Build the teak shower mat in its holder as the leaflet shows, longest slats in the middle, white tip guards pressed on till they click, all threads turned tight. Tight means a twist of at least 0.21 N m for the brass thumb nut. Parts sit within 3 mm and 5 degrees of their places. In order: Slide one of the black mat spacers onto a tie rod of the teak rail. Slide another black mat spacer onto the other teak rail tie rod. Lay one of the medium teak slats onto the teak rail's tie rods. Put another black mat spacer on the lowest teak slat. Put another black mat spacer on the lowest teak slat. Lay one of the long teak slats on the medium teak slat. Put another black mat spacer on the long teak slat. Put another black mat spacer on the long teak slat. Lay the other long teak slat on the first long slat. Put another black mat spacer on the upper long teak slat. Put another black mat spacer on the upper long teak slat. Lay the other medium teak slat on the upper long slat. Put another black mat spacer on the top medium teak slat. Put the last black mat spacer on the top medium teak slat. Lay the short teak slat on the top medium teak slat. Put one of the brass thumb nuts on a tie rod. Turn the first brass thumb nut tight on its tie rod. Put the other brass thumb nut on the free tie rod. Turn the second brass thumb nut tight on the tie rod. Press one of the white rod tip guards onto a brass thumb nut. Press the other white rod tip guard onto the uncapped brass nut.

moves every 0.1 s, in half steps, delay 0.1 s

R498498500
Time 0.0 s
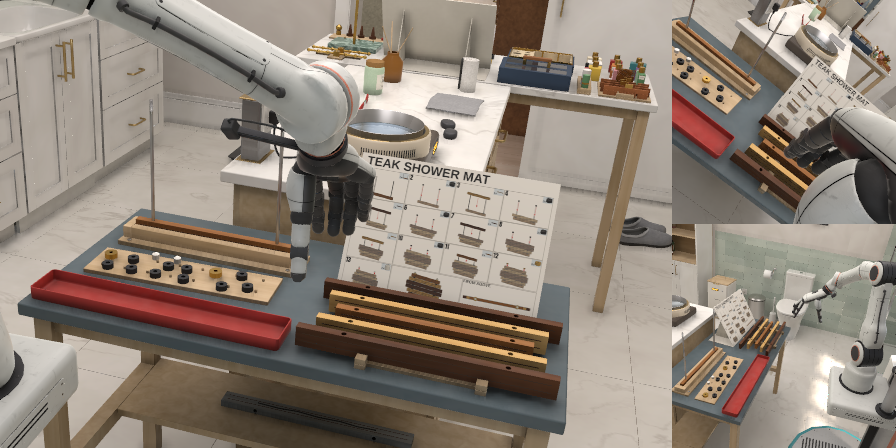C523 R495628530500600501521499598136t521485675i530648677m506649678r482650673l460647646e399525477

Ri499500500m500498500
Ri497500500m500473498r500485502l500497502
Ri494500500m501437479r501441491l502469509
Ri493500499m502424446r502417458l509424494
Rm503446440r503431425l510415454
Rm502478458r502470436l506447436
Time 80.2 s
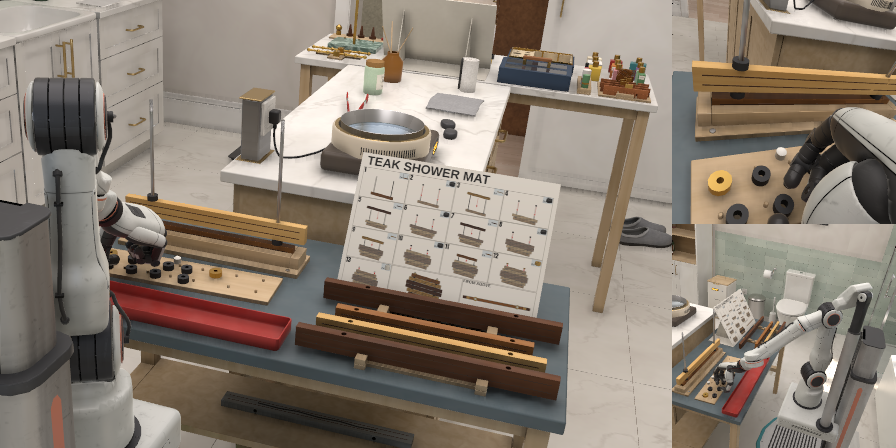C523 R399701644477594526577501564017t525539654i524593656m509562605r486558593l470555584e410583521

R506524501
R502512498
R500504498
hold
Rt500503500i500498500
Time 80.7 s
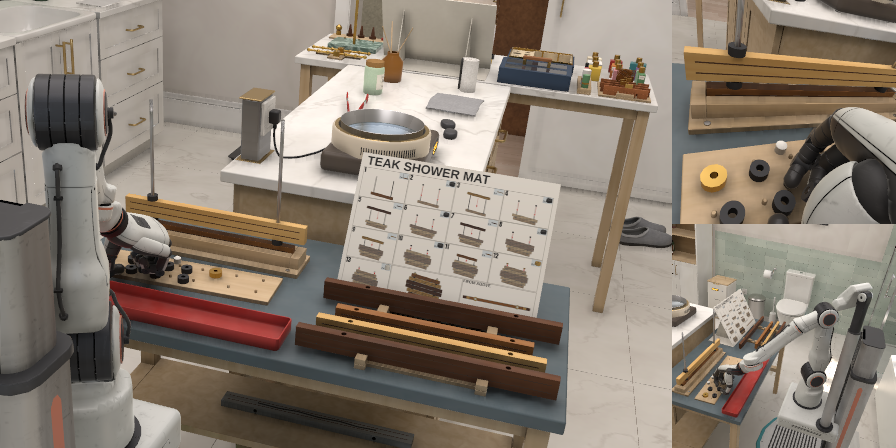C523 R400706645477594527577500564017t525539654i524593656m509562605r486558593l470555584e409583525

Rt500505500i501495500
hold
Rt500503500i501495500
Ri500495500
Rt500502500i500495500
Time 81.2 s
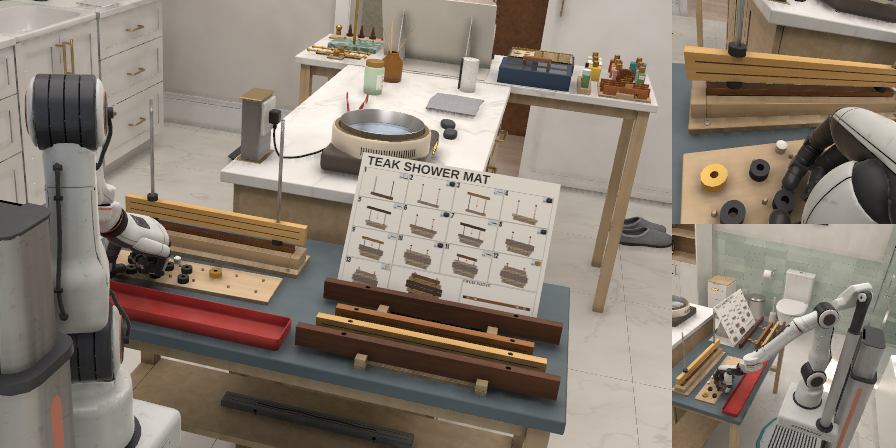C523 R400706645477594527577500564010t525544654i525588656m509562605r486558593l470555584e409583525

Rt499503500i500495500
Rt500500499i500499499
Rt500502498i500498498m500500498r500500498l500500498
Rt501504498i501495497m500500495r500500496l501500496
Rr500500496
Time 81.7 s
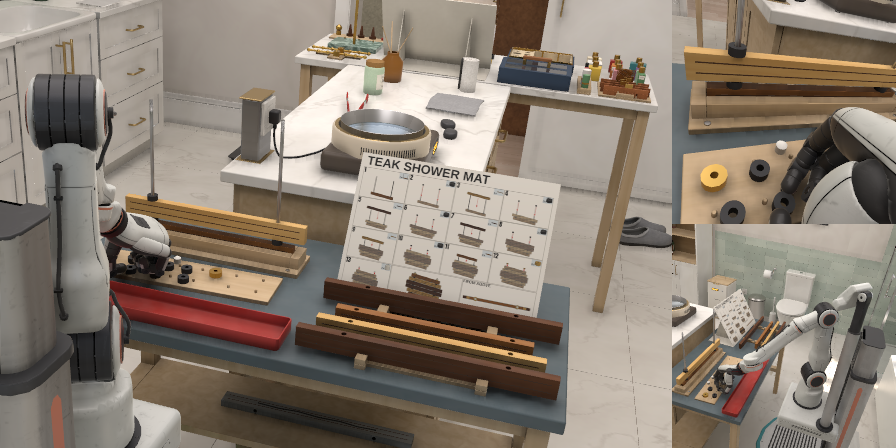C523 R400706645477594527577500564008t524545654i525585656m509562604r486558593l470555584e409583525

Rt501506498i501495498m500500495r500500496l501501496
Rm500500496r500500496l501501496
Rm500500496r500501496
Ri501495498m500500496r500501496l500501497
R500496498m500500496r500501496l500501497
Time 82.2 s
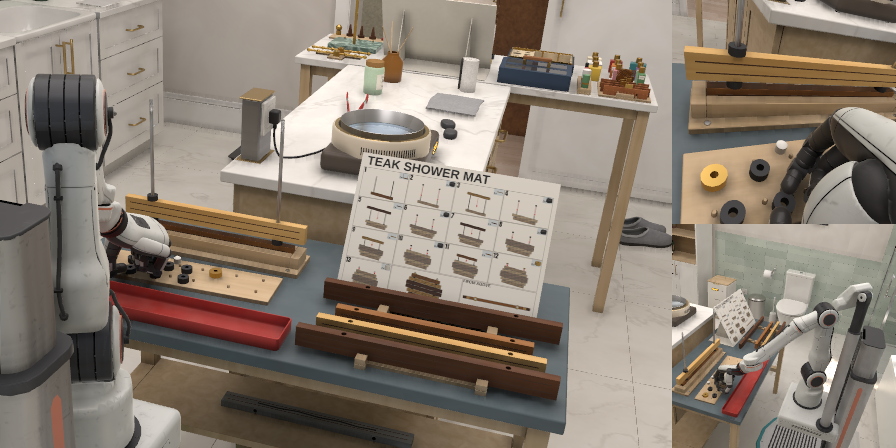C523 R400706645477594527577500564006t525546654i526584656m509562597r486558586l470557577e409583525

R502482500m500500496r500501496l500501497
R502468500m500500496r500501497l500501497
R508456500500498500500
R518448500500496500500m500502498r499502498l500501499
R538440504500492500500
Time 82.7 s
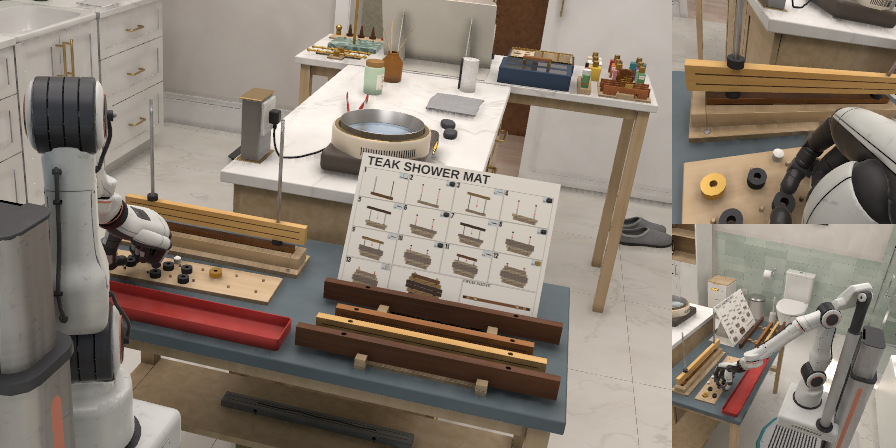C523 R401700645477594527577500564006t525546654i526584656m509562590r486559581l469558573e410583520

R556434506500488500500
R564436506500486500500
R562438505500486500500
R558440505500486498500
R558440505500486498500
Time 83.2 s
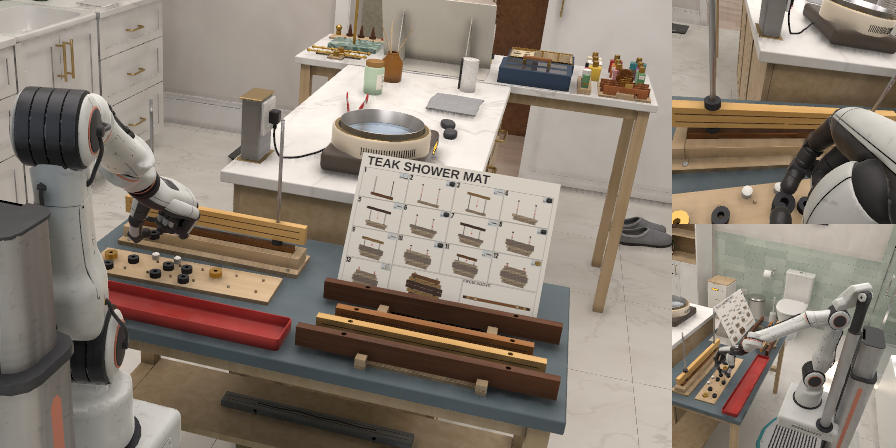C523 R414684646474593525569500572007t525546654i526584656m509564589r486560580l469559572e410583509

R558442505498488498500
R562440505498486498500
R564436506500486500500
R571430505500484500500
R572426506500484498500
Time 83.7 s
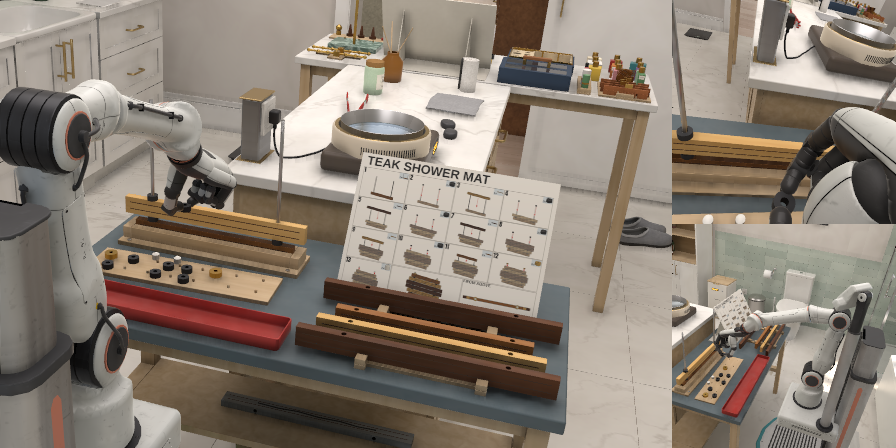C523 R430667647472594521560500580007t525546654i526584656m509564589r486560580l469559572e406584508

R574426508500484498500
R574426508500482500500
R574426506500482500500
R576424506500484500500
R574424506498484500500
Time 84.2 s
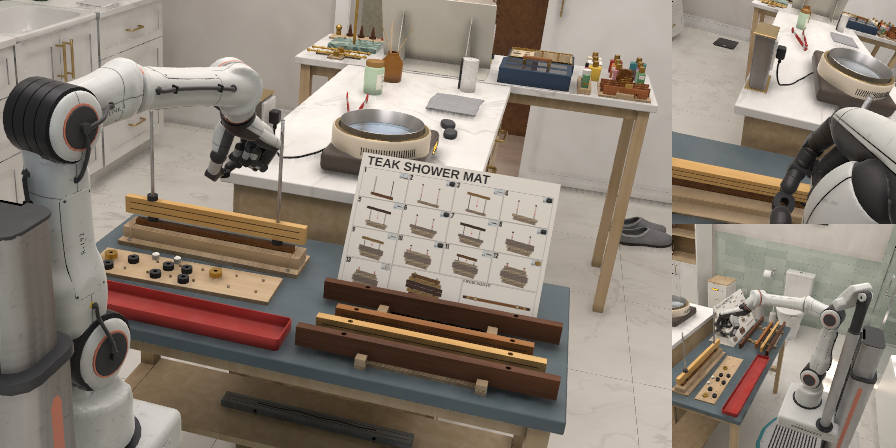C523 R450647649470594517546499589007t525546654i526584656m509564589r486560580l469559572e407583517

R574428508498484500500
R573430512500484500500
R571434520500484500500
R561448530500488500500
R548466541500492500500
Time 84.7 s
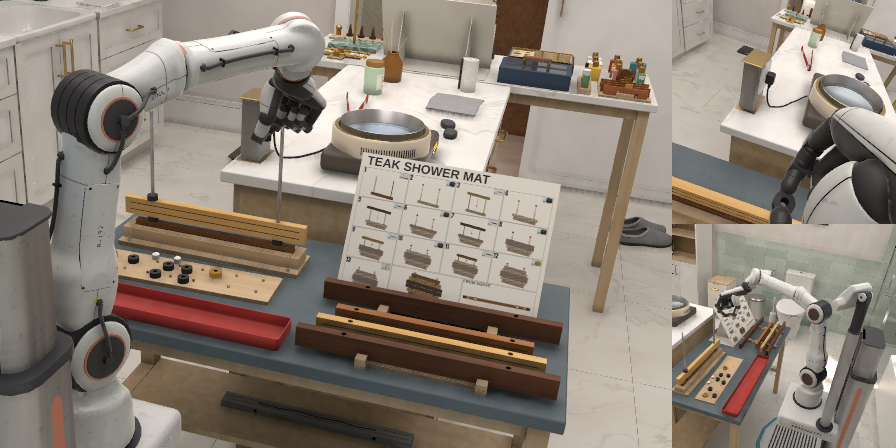C523 R470627651468594511532499595007t525546654i526584656m509564589r486560580l469559572e419584533

R533482548500494500500
R525492553
R518498551
R513500544
R506500528
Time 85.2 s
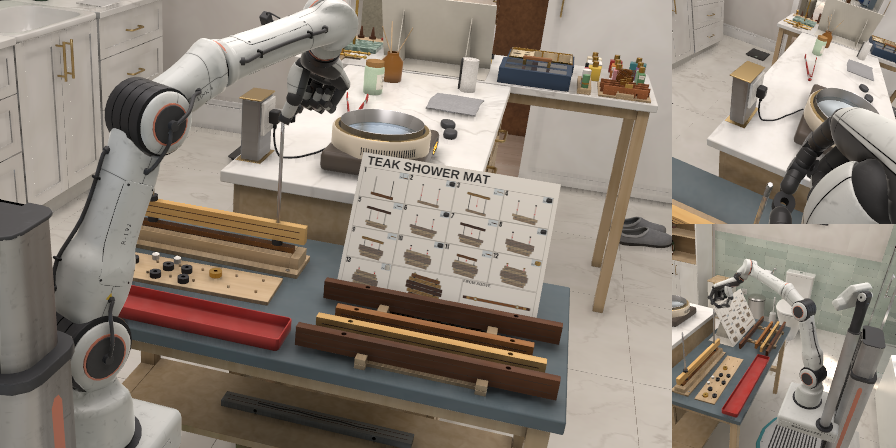C523 R480622664467594509527500596007t525546654i526584656m509564589r486560580l469559572e433590548

hold
R498498500
hold
hold
hold
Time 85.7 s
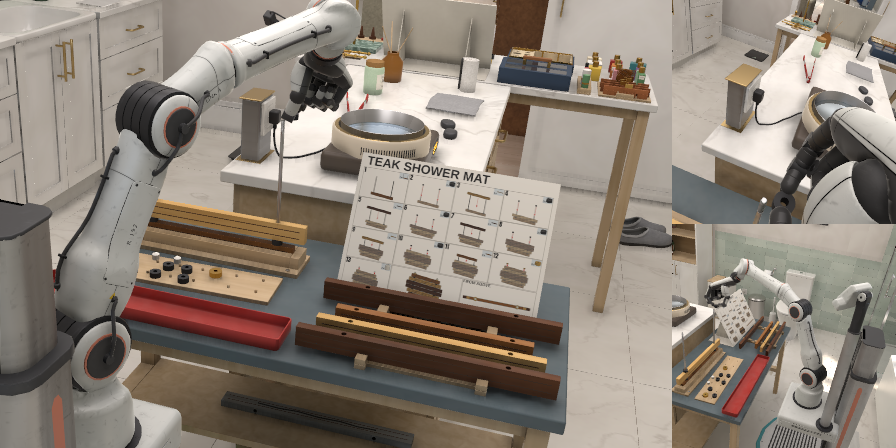C523 R480622668467594510527500596007t525546654i526584656m509564589r486560580l469559572e434591551

hold
R499498496
hold
hold
R498498498
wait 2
R494498501
R489498502
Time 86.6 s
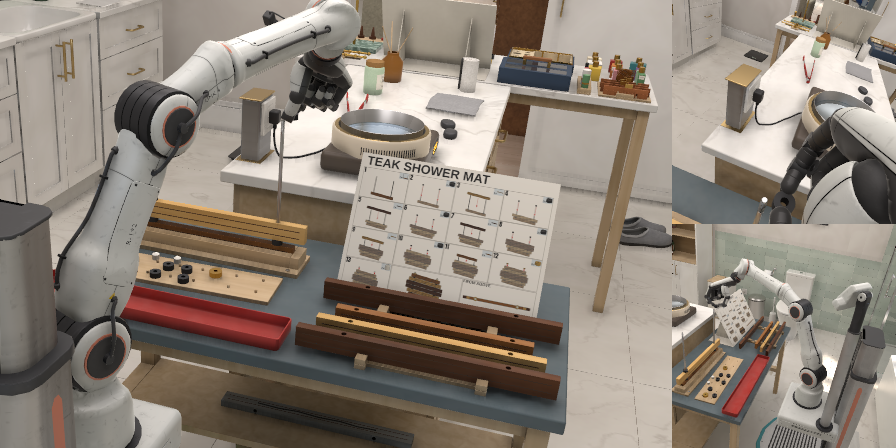C523 R480622668467594510527499596007t525546654i526584656m509564589r486560580l469559572e434591551

R489498502
R489498502
R489498502
R487498501
R487498501
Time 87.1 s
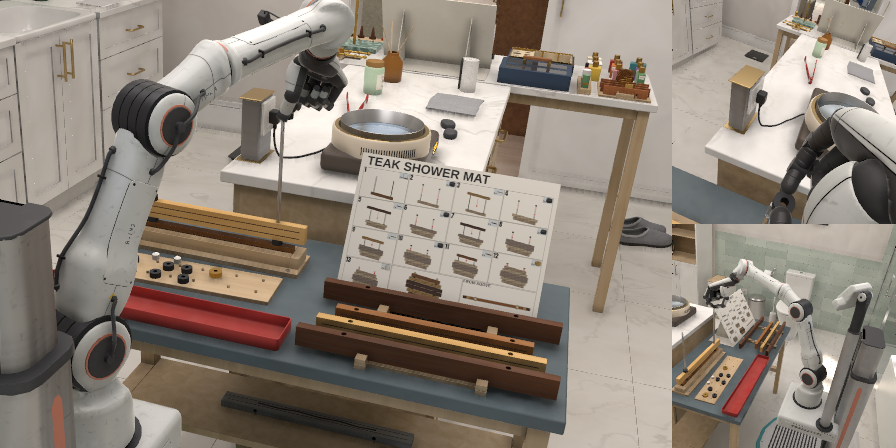C523 R478623669468594510527500596007t525546654i526584656m509564589r486560580l469559572e433591551

R489498502
R492500500
R494504499
R496506499
R498508498
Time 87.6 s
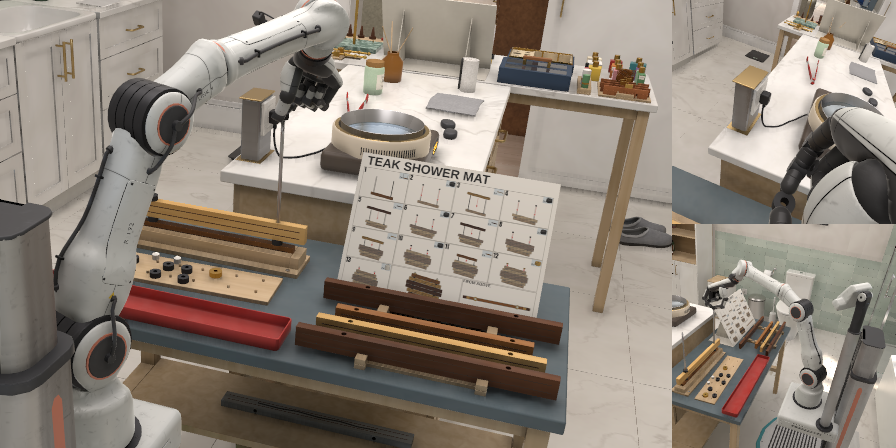C523 R475623670468594510527500596007t525546654i526584656m509564589r486560580l469559572e432590550

R500508498
R500508498
R500508498
R498508498
R498508498
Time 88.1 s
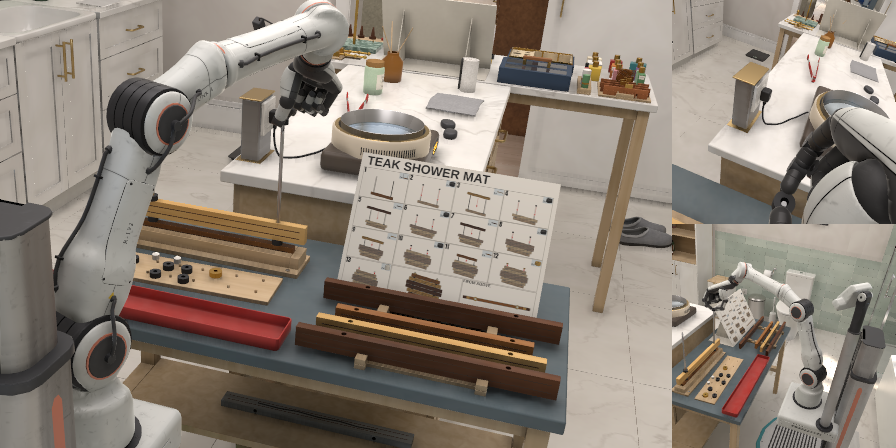C523 R476626670467594510527500596007t525546654i526584656m509564589r486560580l469559572e432590550

R498510498
R498510498
R501508496
R501508496
R498508498
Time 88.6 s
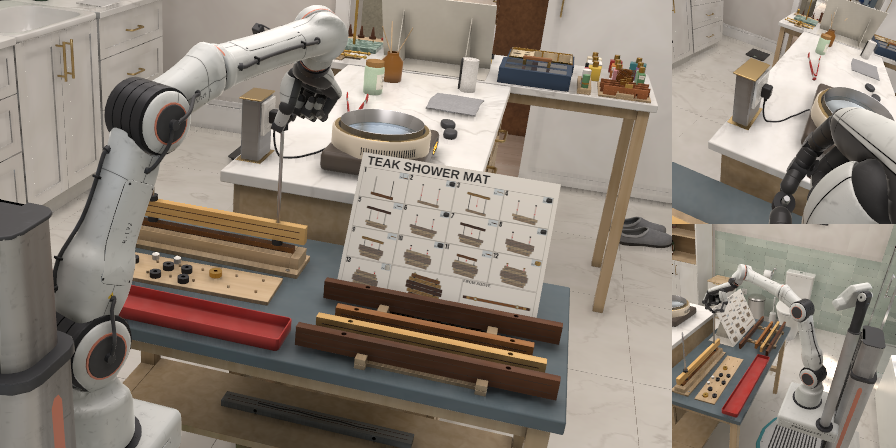C523 R476629670467594510527499596007t525546654i526584656m509564589r486560580l469559572e431590549

R498508498
R498508498
hold
hold
R500500498
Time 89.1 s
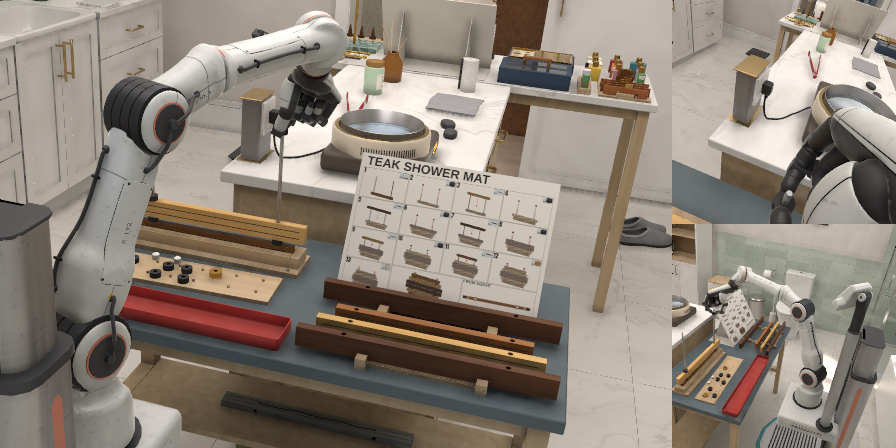C523 R475631670467594510527500596007t525546654i526584656m509564589r486560580l469559572e431589549

R500512498
R498528498
R498548498
R498564498
R500580498
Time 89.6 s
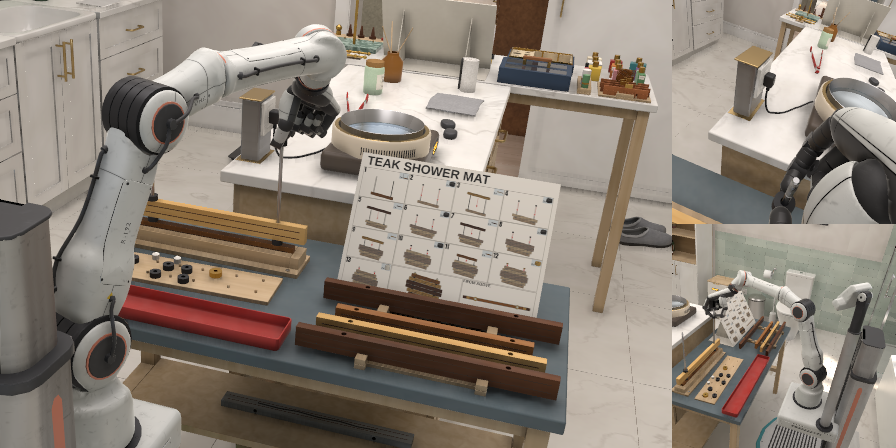C523 R475640670467594510527500596007t525546654i526584656m509564589r486560580l469559572e430589548

R500588498
R500596498
R498594498
R498592498
R498586498
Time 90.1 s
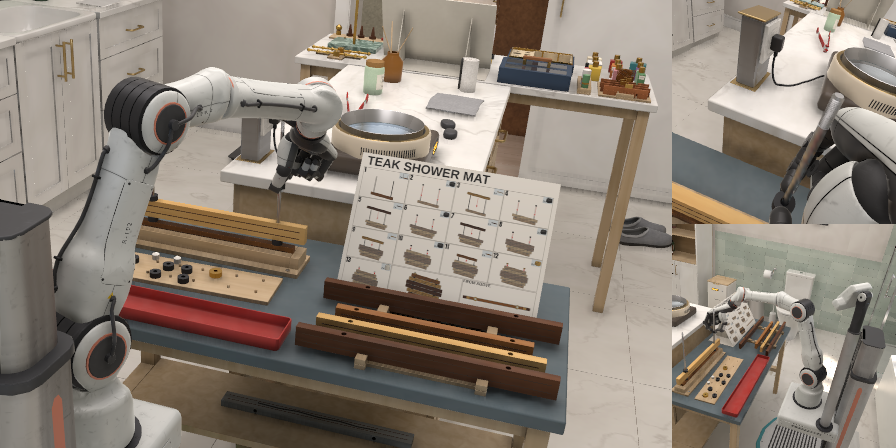C523 R476665670467594509527500596007t525546654i526584656m509564589r486560580l469559572e431590549

R501574496
R501558496
R500538498
R498524498
R498512498
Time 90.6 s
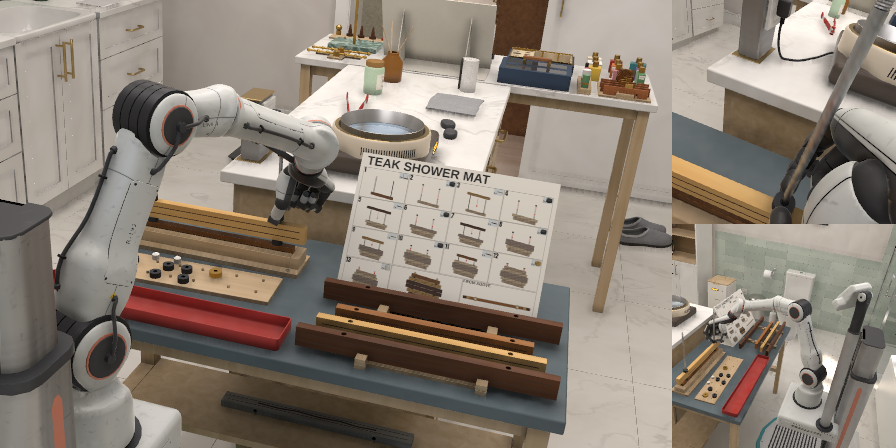C523 R476681670467594510527500596007t525546654i526584656m509564589r486560580l469559572e433591552

hold
hold
hold
Rt501503499i500497499
Rt501500500i500499500
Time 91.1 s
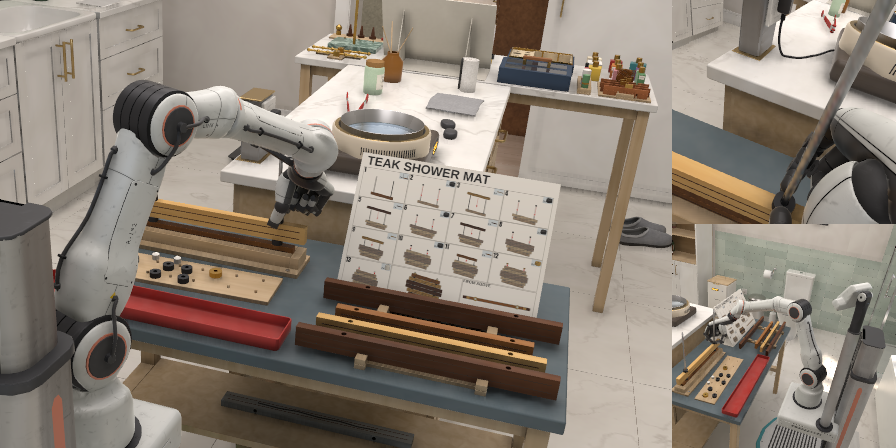C523 R476682670468594510528500596007t525546654i526584656m509564589r486560580l469559572e433591552

Rt500499500i500501500
Rt499498500i500502500
Rt500498500i500503500
Rt500497500i500503500
Rt499495500i499506500m500498506r500499502l501498503
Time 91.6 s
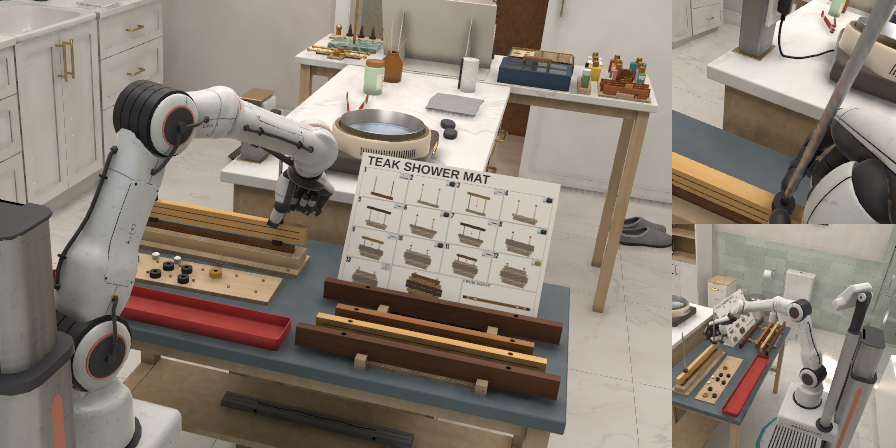C523 R476682670468594510528500596011t525543654i525587656m509564589r486560580l469559572e433591552

Rt499497500m500497510r500497509l501496505
Ri499504500m500498511l501498507
Rt500500501m499500508r500499504l500499504
Rm499500506r500500503l501500502
Rr500500503l501500502
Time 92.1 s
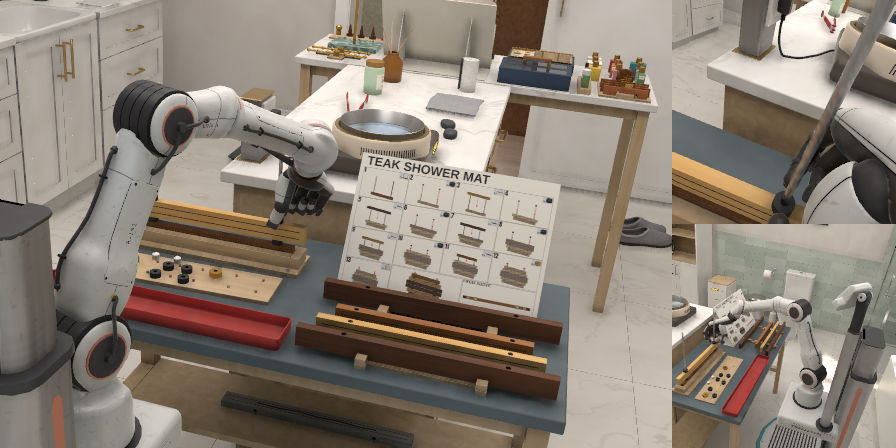C523 R476682670468594510528500596017t524540654i524593656m509562602r486557588l469556579e433591552

R505492497m500500502l501500502
R516484493r500500503l500500502
R526476485r500500503l500500503
R526474475
R513476458l501500502
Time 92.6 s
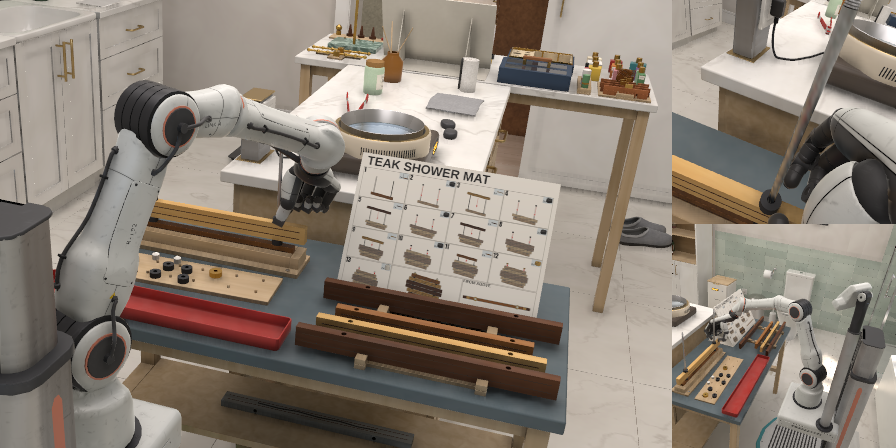C523 R480679667468594510528499596017t524540655i524594656m509561605r486557593l469556583e434591551

R496484436
R483488419
R479490409
R489492412498498500500
R509492422497498497500
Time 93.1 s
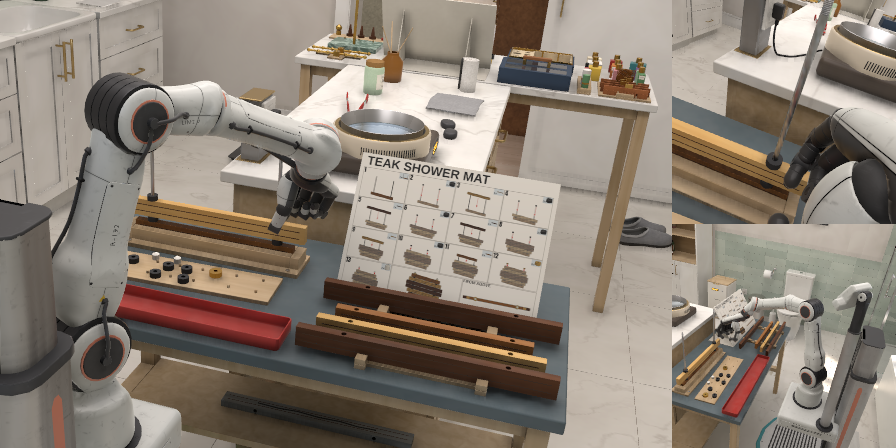C523 R478675648468594511528498596017t524540655i524594656m509561605r486557594l470556584e427586539

R536494436495498495500
R562498448494498490500
R577500455494498489500
R576498459494498489500
R564498467496500491500
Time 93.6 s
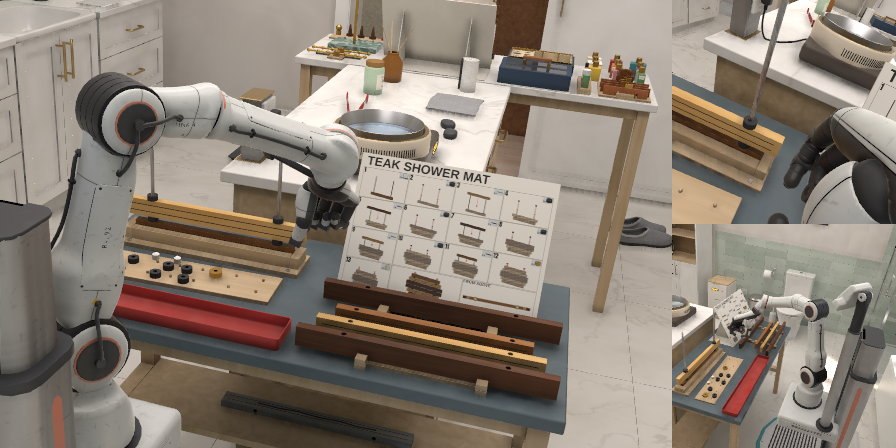C523 R492675633476597508527499596017t524540655i524594656m509561605r486557594l470556584e425585533

R546500477496500491500
R528500486
hold
hold
hold
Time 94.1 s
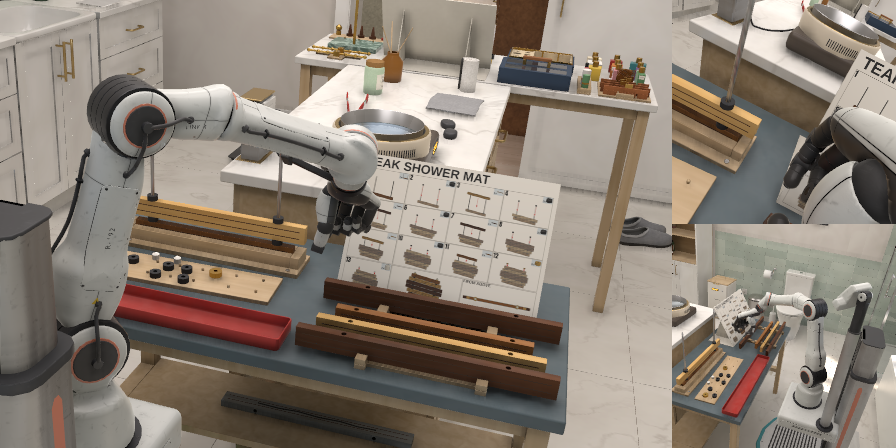C523 R501675628480598506527499596017t524540655i524594656m509561605r486557594l470556584e428585534

hold
hold
Rt500496505i500504506m500500506
Rt500482517i497522519m499503528
Rt500462521i504541521m498531559
Rt501455514i508543512m500577563
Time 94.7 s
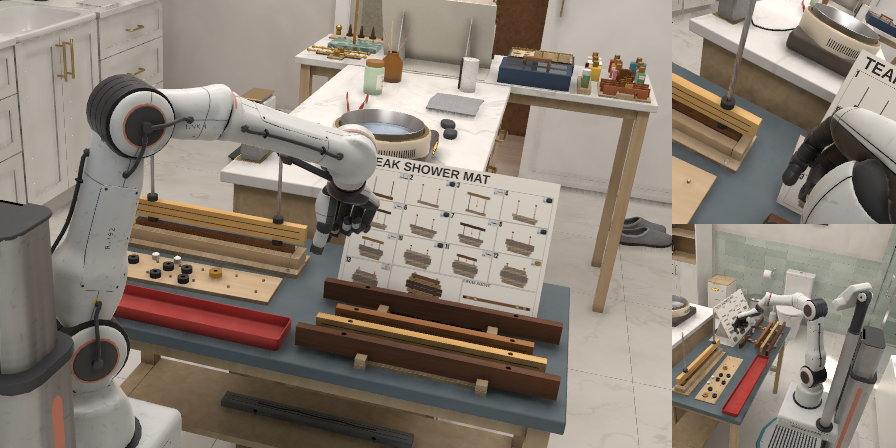C523 R501675628480598506527500596037t524528668i522610672m508562625r486557594l470556584e428585534

Rt498466503i509524502m499574540
Rt497483498i506512498m502552510
Rt497493498m502521499
hold
hold
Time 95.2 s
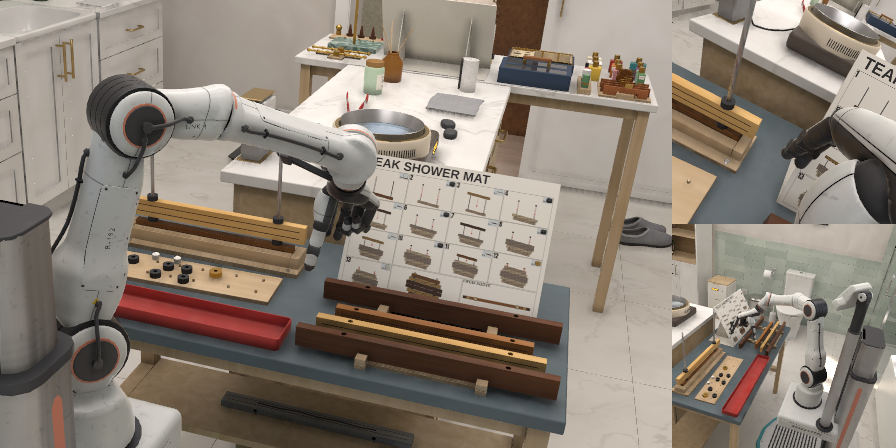C523 R501675628480598506527500596136t522485675i533646678m509647678r486557594l470556584e428585534

R515500495500500498500t500504501i501499500m500498500
R535504491499500496500t500513501i501494500m500492500
R556508486499500494500t500517501i500489500m500487500
R575510484499500494500t500514500m500487500
R589512478498500491500t500513500i500491499m500487500
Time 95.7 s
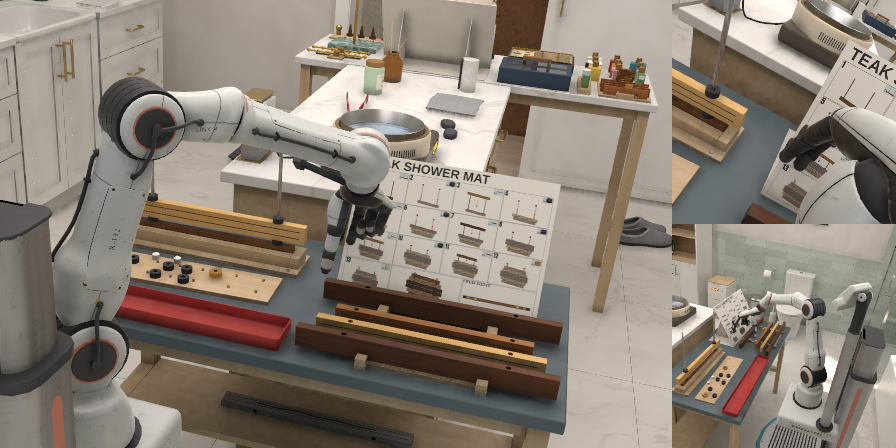C523 R510676626483598505527499596116t522500676i533636678m509638677r486557594l470556584e432586536

R597514478496500489500t500514501i500489500m500487501
R599514477496500489500t500515500i500488500m500488500
R599516477498502489500t500512500i500487500m500488500
R599516477499502487500t500509500i500488500m500488500
R597514476499500487500t500509500i500488500m500488500
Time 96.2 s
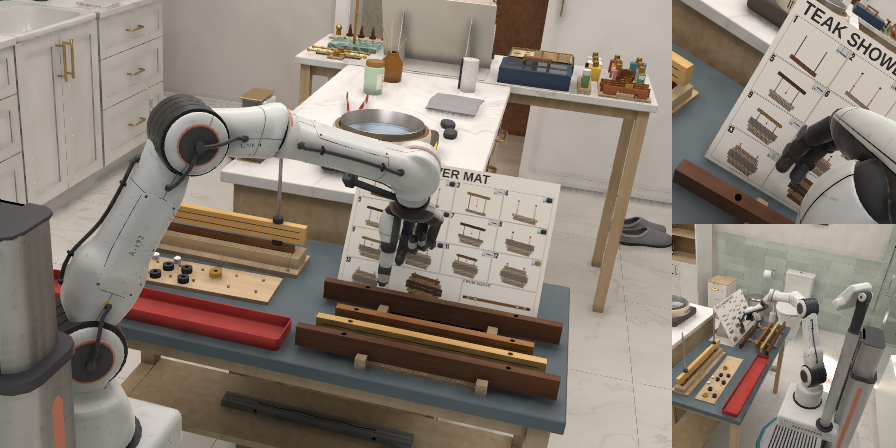C523 R537680620491600503527500596077t522520676i533618678m509618678r486557594l470556584e447593540

R593512477499500487500t500508500i500488500m500488500
R582510481498500489500t500508500i500488500m500488500
R563508485498500489500t500508500i500488500m500488500
R541504490t500509500i500488500m500488500
R520500494t500510500i500488500m500488500
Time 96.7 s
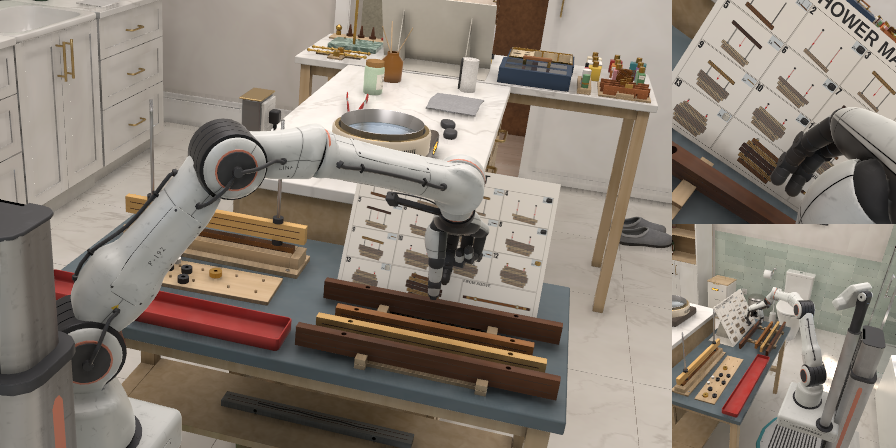C523 R559684614499600501527500596045t522533677i533599678m509598678r486557594l470556584e461602542

Rt500510500i500495500m500495500
Rt500503500i500495500m500496500
Rt500504500
Rt500501499m500498499r500500499
Rt500507498i500497499m500497499r500500497l500500498
